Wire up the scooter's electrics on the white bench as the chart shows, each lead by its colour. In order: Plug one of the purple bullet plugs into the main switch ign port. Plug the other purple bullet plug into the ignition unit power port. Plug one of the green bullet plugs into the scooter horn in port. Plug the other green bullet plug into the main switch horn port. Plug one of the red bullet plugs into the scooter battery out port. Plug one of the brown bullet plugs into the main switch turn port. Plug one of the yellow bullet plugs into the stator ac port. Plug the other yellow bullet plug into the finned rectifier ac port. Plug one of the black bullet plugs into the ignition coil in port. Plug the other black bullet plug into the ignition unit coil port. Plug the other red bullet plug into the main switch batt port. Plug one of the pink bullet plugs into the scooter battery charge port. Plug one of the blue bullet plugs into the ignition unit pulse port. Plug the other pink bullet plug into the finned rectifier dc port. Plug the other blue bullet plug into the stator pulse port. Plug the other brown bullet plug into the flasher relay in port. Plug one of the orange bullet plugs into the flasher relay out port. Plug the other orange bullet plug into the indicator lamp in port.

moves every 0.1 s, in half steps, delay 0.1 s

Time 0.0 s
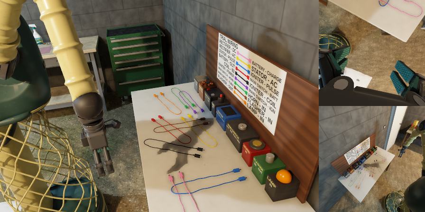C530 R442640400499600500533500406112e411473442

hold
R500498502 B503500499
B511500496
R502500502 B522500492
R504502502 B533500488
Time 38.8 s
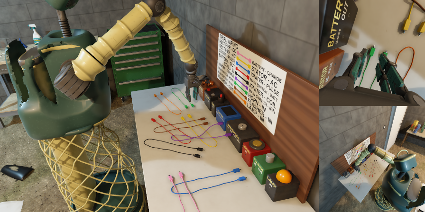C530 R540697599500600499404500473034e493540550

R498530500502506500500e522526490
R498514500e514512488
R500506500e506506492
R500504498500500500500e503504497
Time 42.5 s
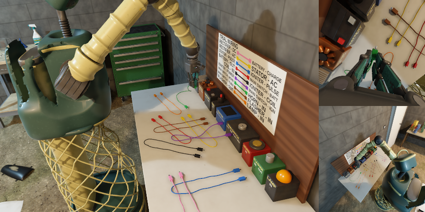C530 R542659584501600500416501446013e488515515

R515428403499470502500e488466388
R520452390498470500500e494480386
R519476382498470500500e498494387
R521494379498470500500e501504388
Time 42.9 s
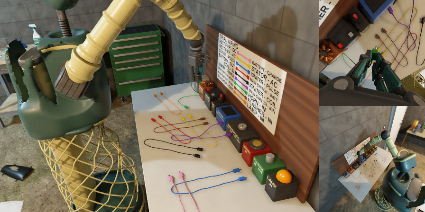C530 R546646562501600500430500429013e486510490

R523504379500470500500
R521508379498470500500
R521508379498470500500e496520396
R521510379498470500500e495526392
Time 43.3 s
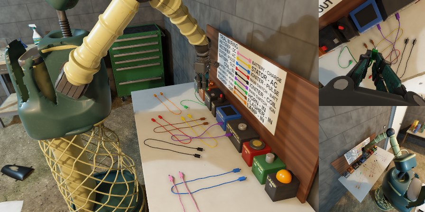C530 R550646536500600500448500415013e485513466

R519516380498470500500e492530397
R520528384498470500500e495534406
R520542390500470500500e499540414
R519558396500470498500e504548425
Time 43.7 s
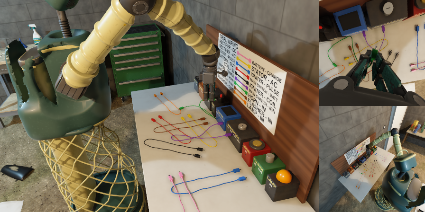C530 R555651510500600500469500405013e484521444

R517572403498472499500e509554436
R516580409498474499500e514558443
R515582414498474499500e513558447
R515582414500474500500
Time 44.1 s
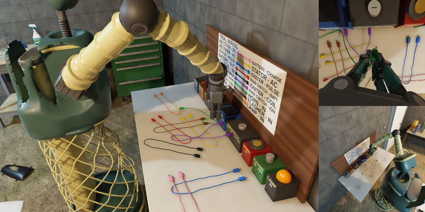C530 R558667488500600500490500400013e486534430

R517582413500476500500
R523580412500478498500e511564454
R530576414500480498500e510566456
R538562420500484498500e510562466
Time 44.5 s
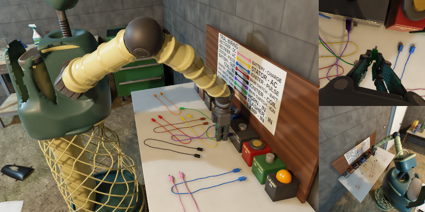C530 R562685469499600500508500400013e488548419

R543548433500486498500e511554477
R545530458e514542490
R542518479498498499500e517530504
R530506497e515514511
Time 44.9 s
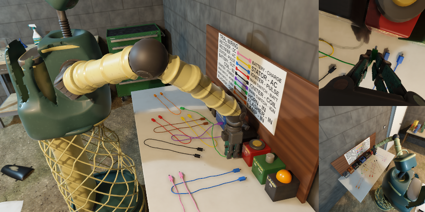C530 R572695456499600501517501401013e491559416

R515500502
R505498503
R500500502
hold
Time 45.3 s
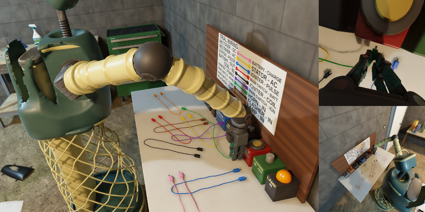C530 R575696456500600500517500401013e492559417

hold
hold
hold
hold
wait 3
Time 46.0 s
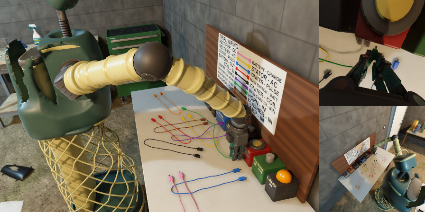C530 R575696456500600500517500401013e492559417

R501498504
R504498507
R505498511
R507498511
R510498506
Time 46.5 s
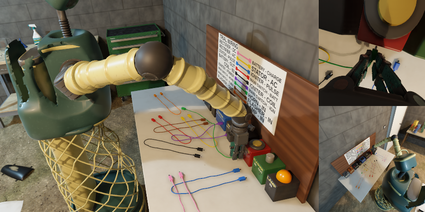C530 R576696457500600500517500401013e494559419

R511498503
R511498503
R511498503
R511496503
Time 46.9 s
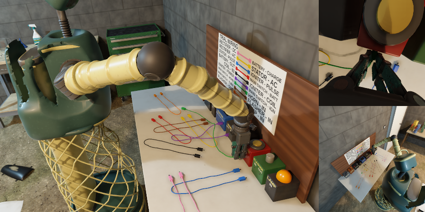C530 R578696458499600500517500401013e495560420

R513496503
R517496504
R519498503
R517496504
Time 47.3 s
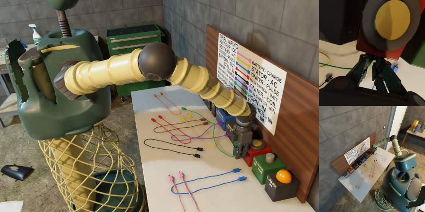C530 R580696458498600499517500401013e496561421

R500498502501500498500
hold
hold
hold
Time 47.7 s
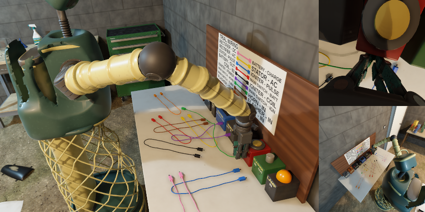C530 R580696458499600500517500401013e496561421

hold
hold
R499496502500500498500
R497496503
hold
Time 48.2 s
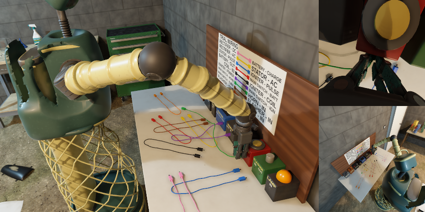C530 R580696458500600500517500401013e496560421

hold
R499498502500500500500
hold
hold
hold
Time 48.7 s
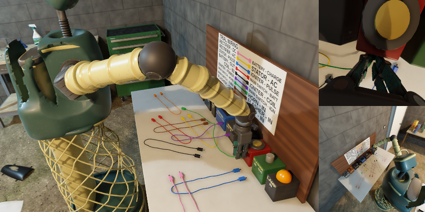C530 R579696458500600499516499401013e496560421

hold
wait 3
R499498502500500500517
hold
R500498500
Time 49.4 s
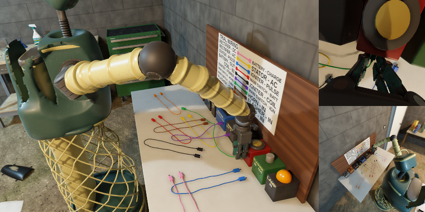C530 R579696458500600499516499401030e496560421

hold
R498496500
R492480502502498500500
R482464509502498500504
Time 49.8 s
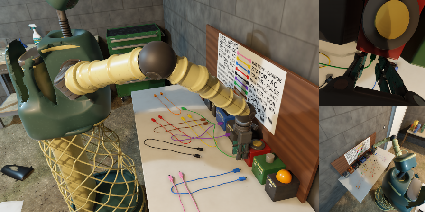C530 R579695458500600500517500401030e495559420

R456458530
R436464556498494500500e478452503
R428476580498478500500e486458512
R431486596500462500500e500468523
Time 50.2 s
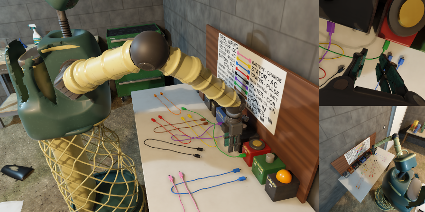C530 R567687469500600500524500403034e490550421

R443494607500452500500e513478536
R453498615500446502500e524488546
R458500618500442502500e529496550
R462500619500438500500e532500554
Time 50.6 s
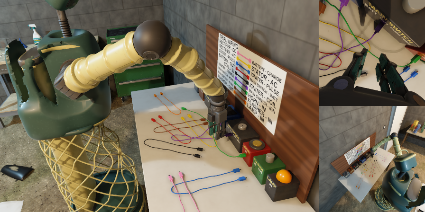C530 R556686493500600500560500420034e495546431

R462500619500434500500e533504556
R462500619500430502500e533508558
R464502618500430502500e534510560
R464502618502430500500e533510564
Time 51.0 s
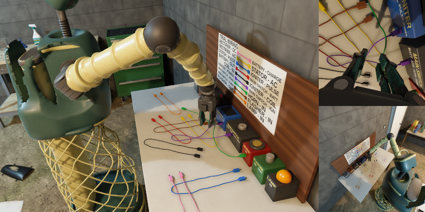C530 R548687520500600499592500461034e502547445

R462502617502428500500e531512566
R464500617500428500500e532514568
R464500617500430500500e531516573
R464500618502432500500e527518576
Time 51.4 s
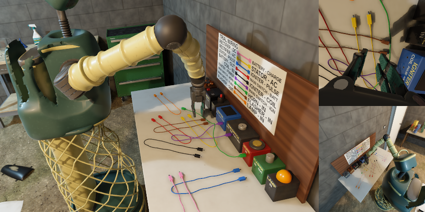C530 R540687545500600499599500515034e510550461

R464500618502434500500e526520578
R464502617500436500500e525522582
R464506617500442500500e522524585
R464514612502448501500e520530586
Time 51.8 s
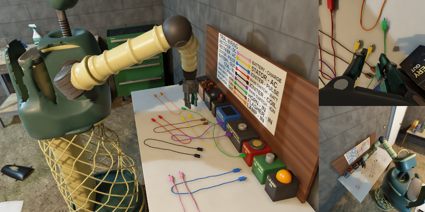C530 R533688571500600499580500560034e515554480

R470532594502454501500e519538576
R478550568502464500500e518546563
R488556534502478500500e514544540
R499548511502488500500e510534522
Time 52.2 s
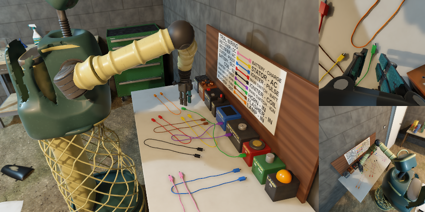C530 R528697587500600499561501579034e519563494

R500530500502494500500e506520507
R500514498e502510501
R500506500e501504498
R500502500
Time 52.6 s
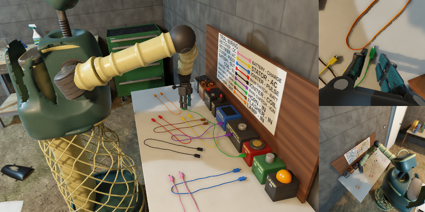C530 R528702587500600500558500581034e520566495

hold
hold
R500500500500500500491
R501502498
R501506496500502500500
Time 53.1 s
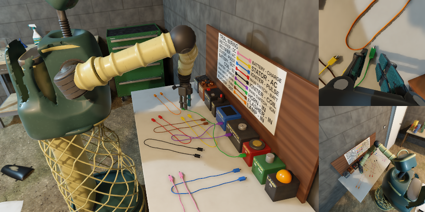C530 R528702587500600500558500581025e520567495

R502508493500504500500
R501508496
R500510498
R500512500
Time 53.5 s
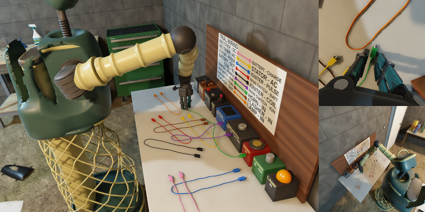C530 R528703586500600500560500580025e520567495

R500510500
R500508500
hold
hold
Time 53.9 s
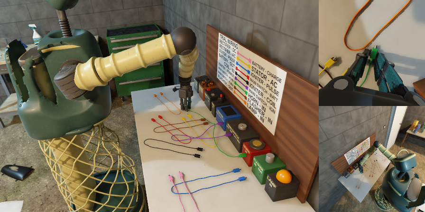C530 R528706586500600500560500580025e521568496

hold
R498500500500500500475
hold
R500500500
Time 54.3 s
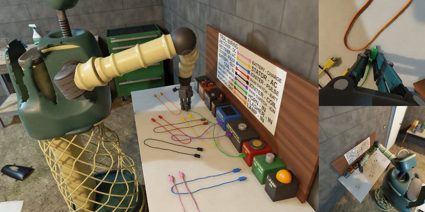C530 R528706586500600500560500580013e521568496

hold
R500492500
R500472500500502500500
R500444500500508500500e490466484
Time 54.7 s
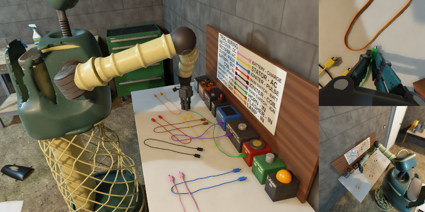C530 R528703586500600500560500580013e520566495

R503414497498518500500e483448475
R508392492498530500500e477434465
R521380484500538500500e472428455
R533378475500544500500e469430450
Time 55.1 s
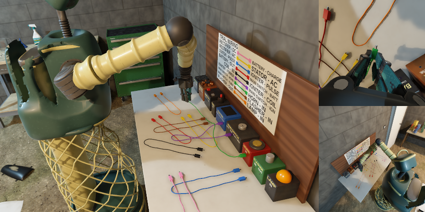C530 R531681584501600500576499565013e515553487

R545384466500548502500e466434449
R553392456499552502500e466442447
R554396445498554500500e465446443
R548408428500556500500
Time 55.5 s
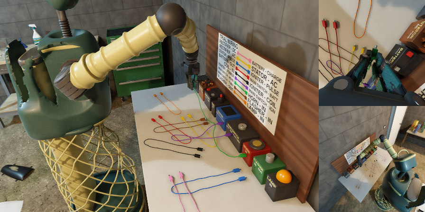C530 R542657574500600500595500532013e507539475

R536430406500558500500
R525454386498560500500e454460417
R512474375498560500500e455470410
R506488370498560500500e453474411
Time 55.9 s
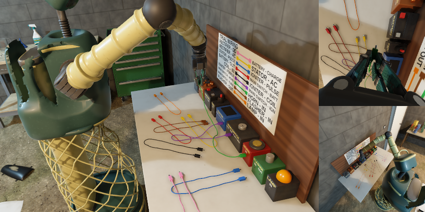C530 R547646551501600500599500487013e497530457

R502496370498562500500e450478416
R503508373499562502500
R508528378498560500500
R515556389498558500500e480506453
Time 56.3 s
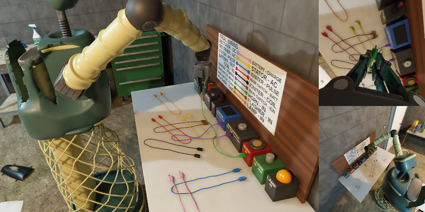C530 R548648522500600500583500444013e487527440

R522582408500558500500e501522471
R525600421498556500500e518530489
R526606432498552500500e528534503
R525608436500550498500e533540508
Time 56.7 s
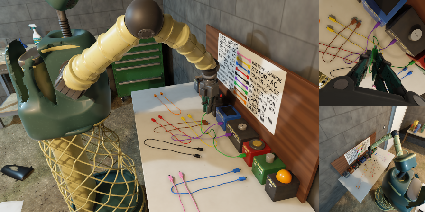C530 R553668504499600500552501415013e490534436

R527608437500546498500e534544506
R536600437500540498500e534550506
R543588442500534498500e532552502
R548566455500526498500
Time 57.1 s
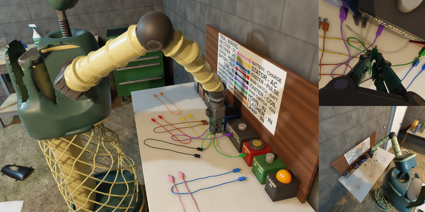C530 R560690490499600500523500403013e497545436

R549540473
R541520490500504498500
R523508500
R509502504
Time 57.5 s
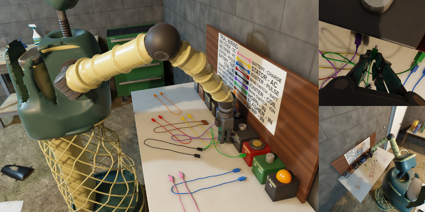C530 R569696486500600500516500401013e501551437

R505500503
hold
hold
hold
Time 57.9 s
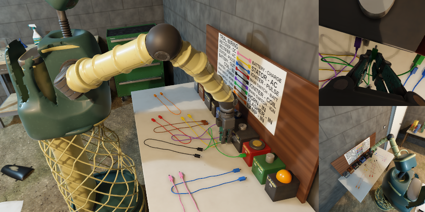C530 R569696486500600500517500401013e501551437

hold
R501498504
R504498507
R504498509
R506498509
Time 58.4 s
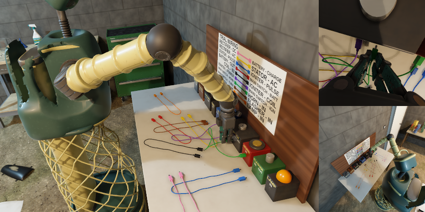C530 R570696487500600500517500401013e502552438

R510498506
R511498503
R511498501
R511498503
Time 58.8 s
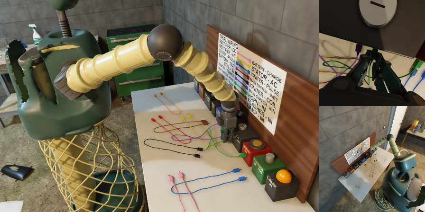C530 R572696488500600500517500401013e503553439

R511498503
R514498505e504508499
R516498504
R517498504
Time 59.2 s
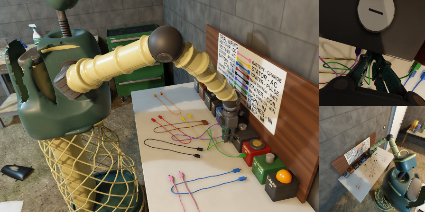C530 R574696488499600500517500401013e503554439

R517498504
R500500502500500498500
hold
hold
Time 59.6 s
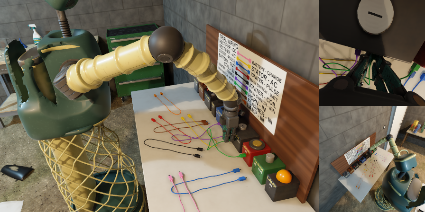C530 R574696488500600500517500401013e503553440

hold
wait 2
R499498502
R497498503
hold
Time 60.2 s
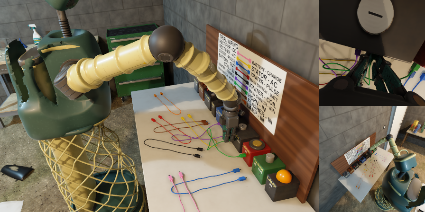C530 R574696488500600500517500401013e503553440

hold
R498498500500500500500
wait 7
R498498500500500500517
hold
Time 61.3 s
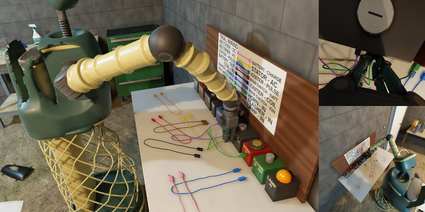C530 R574696488500600500517500401013e503553440

hold
hold
R499496502
R495482503
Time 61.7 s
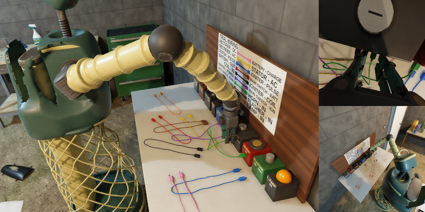C530 R574696488500600500516500401030e503553440

R482466509500498500504
R458460529
R434466550500494500500e483454513
R420478568500476500500e486460520
